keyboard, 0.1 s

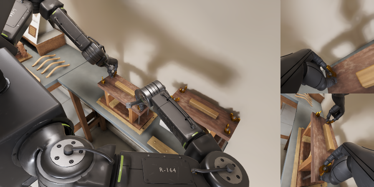R 16 604 483, -1 100 0, -25 0 97, 8, tips 8 25 104, 13 54 106, 5 37 60, -8 34 54, -18 33 48. L -115 605 681, -1 100 0, -46 0 -89, 7, tips 16 -26 104, 13 -54 105, 5 -37 55, -8 -35 49, -18 -34 45. Base. Camera 761, 2 74 68, 100 -3 0

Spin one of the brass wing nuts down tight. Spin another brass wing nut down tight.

R> e4 x3 middle 0 0 1 L> w1 e4 x3 little 0 0 1
